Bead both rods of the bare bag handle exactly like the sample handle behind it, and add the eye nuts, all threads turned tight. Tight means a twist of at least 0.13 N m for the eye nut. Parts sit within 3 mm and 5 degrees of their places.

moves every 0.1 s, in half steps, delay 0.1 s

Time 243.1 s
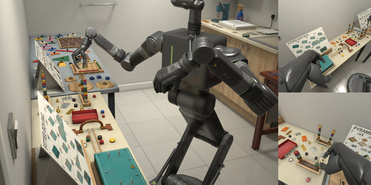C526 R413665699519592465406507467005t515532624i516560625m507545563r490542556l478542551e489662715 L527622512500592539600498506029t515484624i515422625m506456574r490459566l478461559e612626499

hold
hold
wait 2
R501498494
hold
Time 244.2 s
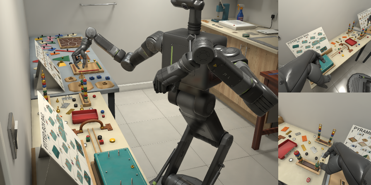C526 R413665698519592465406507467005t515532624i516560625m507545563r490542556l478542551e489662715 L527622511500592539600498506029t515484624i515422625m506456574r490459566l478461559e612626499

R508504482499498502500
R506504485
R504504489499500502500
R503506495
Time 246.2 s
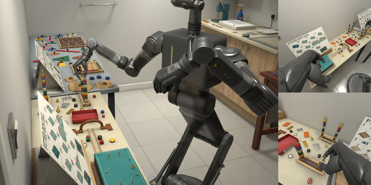C526 R414681695519592466408505461005t516532624i516560625m507545563r490543556l478542551e495669712 L527622511500592539600498506029t515484624i515422625m506456574r490459566l478461559e612626499

R501498498
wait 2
Rt501507498i501493498
R501500498t500499500i500499500
Ri500501500
Rt500499500i500502500
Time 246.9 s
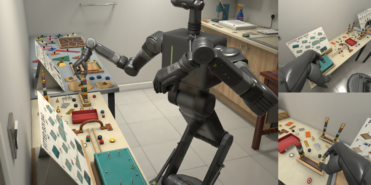C526 R414681695520592466409505459006t516531624i516560625m507545563r490543556l478542551e494669712 L527622511500592539600498506029t515484624i515422625m506456574r490459566l478461559e612626499

Rt500499500i500502500
Rt500497500i500503500
Rt500495500i500506500m500498503r500498503l501498502
Rm500497505r500497504l500499503
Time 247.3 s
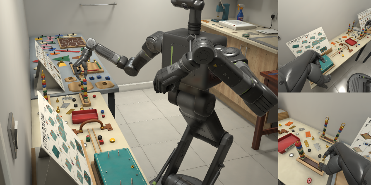C526 R414682695520592466409505459011t515528624i516564625m507545563r490543556l478542551e494669712 L527622511500592539600498506029t515484624i515422625m506456574r490459566l478461559e612626499

Rm500499508r500498506l501498505
Rl500499504
Rm500501505
Rr500500502l500500502
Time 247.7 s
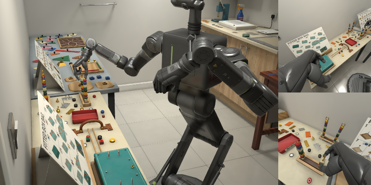C526 R414682695520592466409505459015t515525624i516568625m507543571r490540562l478540556e494669712 L527622511500592539600498506029t515484624i515422625m506456574r490459566l478461559e612626499

R501500498i499500500m500500502r500500502
Rr500500502l501500502
R501502498r500500502
hold
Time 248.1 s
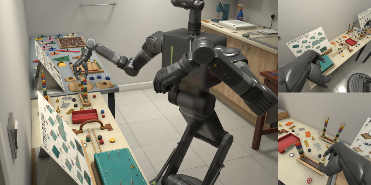C526 R414682695520592466409505459016t515525624i515569625m507543573r490540565l478539559e494669712 L527622511500592539600498506029t515484624i515422625m506456574r490459566l478461559e612626499

hold
Rm499501501
hold
R501496498t500501501i500497500
R501494498500498500500t499504500i500495500
R502494497i500494500
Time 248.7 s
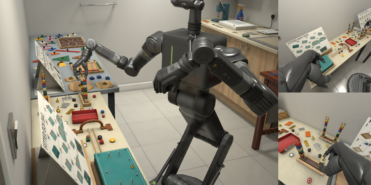C526 R414682695520592466409505459016t515525624i515569625m506544574r490540566l479540559e495669712 L527622511500592539600498506029t515484624i515422625m506456574r490459566l478461559e612626499

R502494497500496500500t500505500i501494500
Rt500504500i500494500
Ri500494500
R501498498500502500500t500499500i500498500
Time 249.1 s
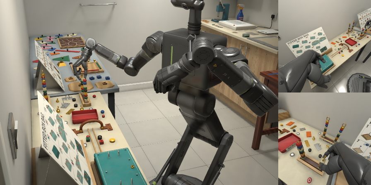C526 R415681695521592467410505457007t515530624i516562626m506544574r490540566l479540559e494669712 L527622511500592539600498506029t515484624i515422625m506456574r490459566l478461559e612626499

R501498498500508500500t501505499i501494498m500500499
R501500498500512500500t502512497i502490496m500500497r500500497l500500498
Rt502516495i502487495
Rm500500497r500500497l501500497
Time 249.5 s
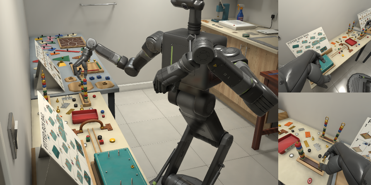C526 R414682695519592465408505462006t515531624i516559625m506544573r490540564l479540558e495670711 L527622511500592539600498506029t515484624i515422625m506456574r490459566l478461559e612626499

Ri502487495m500500497r500500497
Rt501514496i502486495m500500497l501501498
Rm500500497r500500497l500500498
Rt500507498i501493498m500500499r500500499l500500499
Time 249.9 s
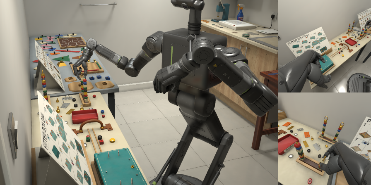C526 R415682695519592465408505462005t515531624i516559625m506544570r490540561l479540556e495670711 L527622511500592539600498506029t515484624i515422625m506456574r490459566l478461559e612626499

Rt500501500i500501500m500500502r500500501l500499501
R501500498t500499500m500500502
R501502498t500499500i500501500
Rt501498500i500502500
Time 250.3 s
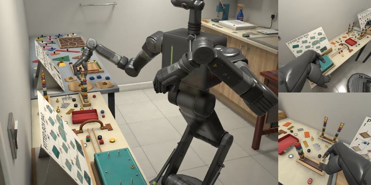C526 R415682695519592465408505462008t515530624i516561625m506544570r490540561l479539556e495670711 L527622511500592539600498506029t515484624i515422625m506456574r490459566l478461559e612626499

R501502498t500498500i499503500
R501490498t500491500i499511500m500499501r500500502l500500502
R501468498t500486500i500515500m500500502
R502436497t500490500i500513500m500499503r500500502
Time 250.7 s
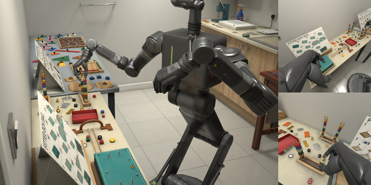C526 R415681695519592465408505462016t515524624i515568626m506544571r490540563l478539557e495669712 L527622511500592539600498506029t515484624i515422625m506456574r490459566l478461559e612626499

R505410496m500500502r500500502l501500502
R527408481502492504500m500500502r500500502e494468527
R564430456506478510500m500500501r500500502e533474542
R597460431508462514500l500500501e561490542
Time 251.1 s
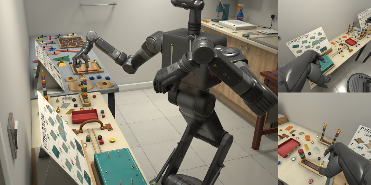C526 R416667694519592466408504461029t515517624i515577625m506544574r490540565l479539559e492665714 L527622511500592539600498506029t515484624i515422625m506456574r490459566l478461559e612626499

R611486419509452517500e569500533
R606512411511448518500e562516513
R594538404511448518500
R572560403511448518500
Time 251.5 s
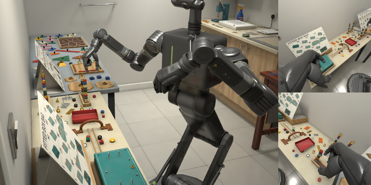C526 R436664680516596478423498436029t515516624i515578625m506544574r490540566l479539560e505664721 L528622512500592539600498506029t515484624i515422625m506456574r490459566l478461559e612625499

R557580401511448518500
R539592405511448518500
R528600408510448519500
R519600412510450519500
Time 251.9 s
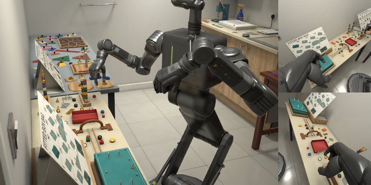C526 R448678661510599491450497413029t515516624i515578625m506544574r490540566l479539560e511670718 L528622511500592539600498506029t515484624i515422625m506456574r490459566l478461559e612625499

R513598417508452518500
R508586431507458516500
R505566447506468513500
R503540467504480509500
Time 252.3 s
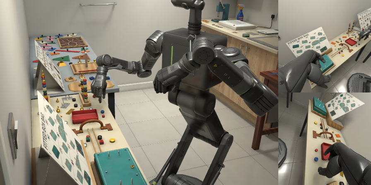C526 R451697646500600499481499402029t515516624i515578625m506544574r490540566l479539560e510674714 L528622511500592539600498506029t515484624i515422625m506456574r490459566l478461559e612625499

R502516485
hold
hold
R500500500
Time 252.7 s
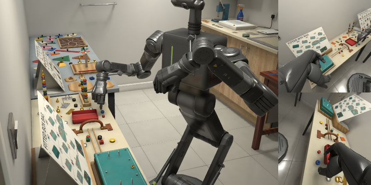C526 R451702642496600500490500401029t515516624i515578625m506544574r490540566l479539560e509674713 L528622511500592539600498506029t515484624i515422625m506456574r490459566l478461559e612625499

hold
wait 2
R499500502
hold
hold
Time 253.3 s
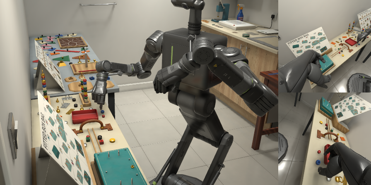C526 R451703642496600500490500401029t515516624i515578625m506544574r490540566l479539560e509674713 L528622511500592539600498506029t515484624i515422625m506456574r490459566l478461559e612625499

hold
R501510498t500505500i500495500
R500522500
R500532500t500505500i500495500
R500534500t500504500i500495500
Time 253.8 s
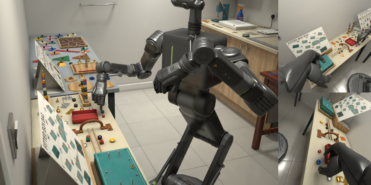C526 R451706642496600500490500401023t515520624i515574626m506544574r490540566l479539560e511675713 L528622511500592539600498506029t515484624i515422625m506456574r490459566l478461559e612625499

R501528498t500504500i500495500
R503522499t500504500i500495500
R500512500t500504500i500495500
R500506500t500504500i500495500
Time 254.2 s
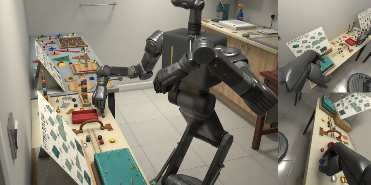C526 R451711642496600500490500401016t515525624i515568626m506544574r490540566l479539560e512676712 L528622511500592539600498506029t515484624i515422625m506456574r490459566l478461559e612625499

Rt500504500i500494500
R500500500t500505500i500494500
Rt500505500i500494500
R500498500t500501499i500498499
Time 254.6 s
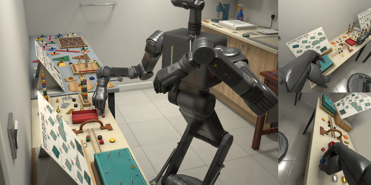C526 R451712642496600500490500401009t515529625i516563626m506544574r490540566l479539560e512676712 L528622511500592539600498506029t515484624i515422625m506456574r490459566l478461559e612625499

Rt500506498i501493497m500500499r500500499l500500499
R500494500t501511497i502488496m500500497r500500497l501500497
R498476499t501515496i502486496
R496456502i502487496m500500497r500500497l501501497
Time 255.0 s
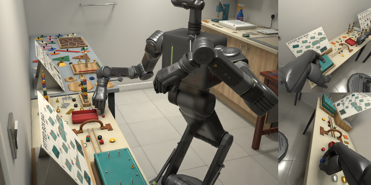C526 R451711642496600500490500401008t515529624i516560625m506544573r490540565l479539559e512676712 L528622511500592539600498506029t515484624i515422625m506456574r490459566l478461559e612625499

R490440510t501515496i502486496m500500497r500500497l501500497
R485430519501502498500i502486495m500500497r500500497e475484511
R478418531501516498500m500500497r500500497l500500498
R473410540500532500500
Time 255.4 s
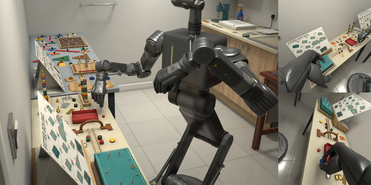C526 R449699645496600500488500401007t515530624i516560626m506544569r490540561l479539555e508673714 L528622511500592539600498506029t515484624i515422625m506456574r490459566l478461559e612625499

R467396550500546500500m500500497r500501497l500500498
R463388557500550500500
R456386565500554500500m500500497l500501498
R450396571500554500500
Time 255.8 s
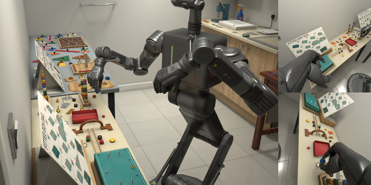C526 R443681654497600501463500407007t515530624i516560625m506544566r491540558l479539553e505670716 L528622511500592539600498506029t515484624i515422625m506456574r490459566l478461559e612625499

R443412583501554498500m500500497r499501499
R436428595503554499500
R428456604503554499500m500501498r500501499l500501499
R425480609502552501500
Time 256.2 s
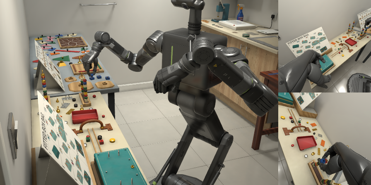C526 R432663670498600502432500427007t515530624i516560625m506544563r490541557l479541552e499664719 L528622511500592539600498506029t515484624i515422625m506456574r490459566l478461559e612625499

R426506608500552500500r500502499
R433520600502548501500
R449524577502538501500
R464520555502526501500
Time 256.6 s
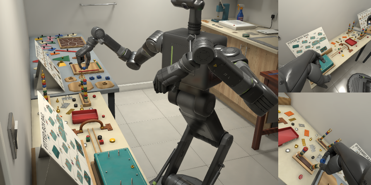C526 R418662691499600502411500455007t515530624i516560625m506545562r490543556l478541551e497661720 L527622511500592539600498506029t515484624i515422625m506456574r490459566l478461559e612625499

R480512527502514501500
R492504509
hold
R502498497502500501500
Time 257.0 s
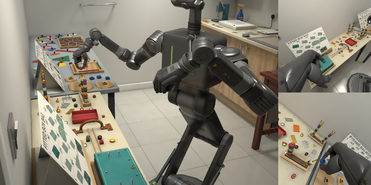C526 R413665698499600503406500467007t515530624i516560625m506545562r490543556l478541551e497661720 L527622512500592539600498506029t515484624i515422625m506456574r490459566l478461559e612625499

hold
hold
R501500494
R503502488
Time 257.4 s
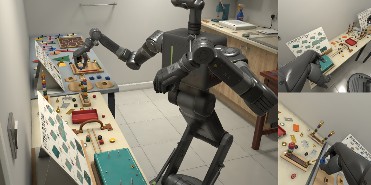C526 R413665698499600503406500467007t515530624i516560625m506545562r490543556l478541551e497662720 L527622511500592539600498506029t515484624i515422625m506456574r490459566l478461559e612625499

R504504481
R505504480
R505504484
R504506489
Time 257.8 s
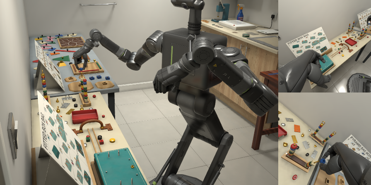C526 R414666695499600503406500467007t515530624i516560625m506545562r490543556l478541551e498662719 L527622511500592539600498506029t515484624i515422625m506456574r490459566l478461559e612625499

R501508494
R502512497
R501514498
R501518498498500499500
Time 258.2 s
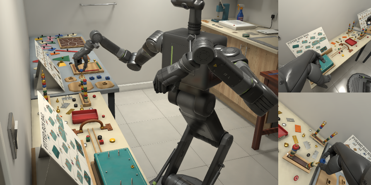C526 R414668694498600503406499467007t515530624i516560625m506545562r490543556l478541551e498663719 L528622511500592539600498506029t515484624i515422625m506456574r490459566l478461559e612625499

R500528500495500497500
R499536502490500494500
R497532505479500492500
R497528505467500490500
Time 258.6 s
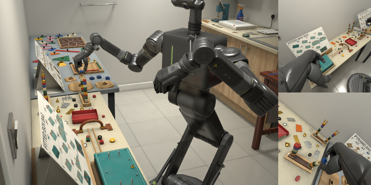C526 R414672694500600500406500466000t516537623i517553623m506545562r490543556l478541551e500665718 L528622511500592539600498506029t515484624i515422625m506456574r490459566l478461559e612625499

R499524506465500489500
R498514503473500491500t500501500i500500501
R501508503t499498501i499502502m500500501
R500502500t499493502i499505503m500498512r500497510l501498509
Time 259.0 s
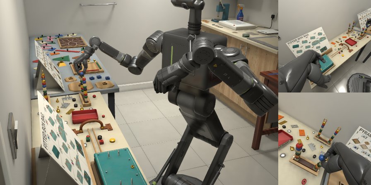C526 R414677694507598479406500466000t516540622i517550622m506545562r490543556l478541551e500668715 L528622511500592539600498506029t515484624i515422625m506456574r490459566l478461559e612625499

R501498498500500500500t499493502i499503502
Rt499498501i499503501
Rt500506499i500497499m500501501r500500501l500500501
Rt501510498i502493497m500500497r500500497l500500497
